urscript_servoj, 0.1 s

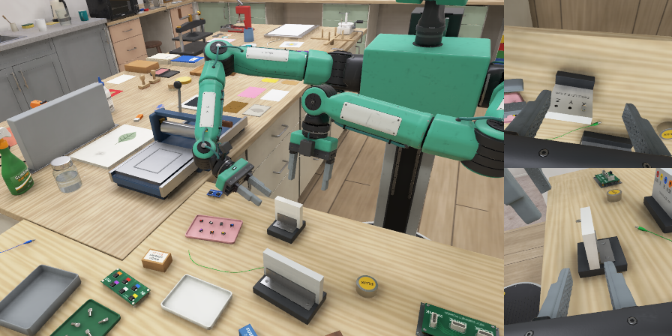R joints -64 112 37 99 -1 52 -111, 545 -305 70, 10 92 -38, 99 -10 1, 38. L joints 91 -7 -83 89 -104 96 -92, 501 -191 127, 25 -3 -97, 11 99 0, 85. Torso joints 575. Base. Camera 1239 83 669, -73 -43 -54, -48 88 -6
servoj([-1.1227, 1.9584, 0.6500, 1.7306, -0.0214, 0.9143, -1.9451]) # right
rq_move(166) # right
servoj([1.5932, -0.1174, -1.4553, 1.5557, -1.8099, 1.6807, -1.6016]) # left
rq_move(58) # left
set_torso([0.575])
set_base([0.000, 0.000, 0.0000])

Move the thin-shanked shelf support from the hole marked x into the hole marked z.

servoj([-1.1276, 1.9910, 0.6355, 1.7289, 0.0174, 0.8952, -1.9730]) # right
servoj([1.5898, -0.1180, -1.4646, 1.5388, -1.8212, 1.6708, -1.6172]) # left
rq_move(151) # left
set_base([0.000, 0.000, -0.0001])
